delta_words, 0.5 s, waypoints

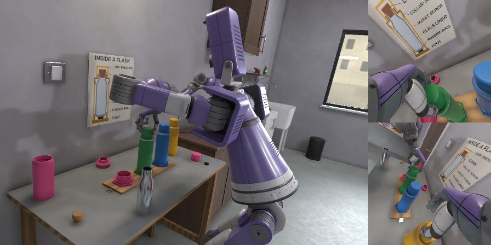R 17 275 1357, 0 100 0, -90 0 -45, 47, tips 15 16 124, 24 78 125, 6 78 125, -10 41 66. L -136 339 1097, -1 100 -1, 96 1 -27, 48, tips 13 -15 124, 23 -79 125, 6 -78 124, -10 -43 56. Base. Camera 571, 3 24 97, 99 -13 0

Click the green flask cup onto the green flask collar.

R left 1 tipaway 0 close 1t500500500i500499500m500499500r500500499 L right 1 up 6 near 1 tipright 1 close 15t504462489i498518497m500519495r500500500 B500501500
